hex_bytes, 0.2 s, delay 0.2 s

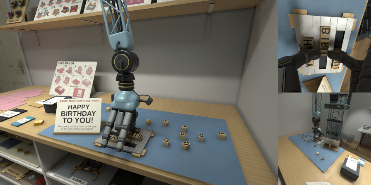R -59 331 495, -3 99 -11, -37 -12 -92, 16, tips 0 -22 158, 30 118 163, 0 17 160, -30 115 165. Camera 374, -1 31 95, 100 3 0

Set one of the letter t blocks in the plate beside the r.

80780780587E805806FD9800800800800800800800800800800800800
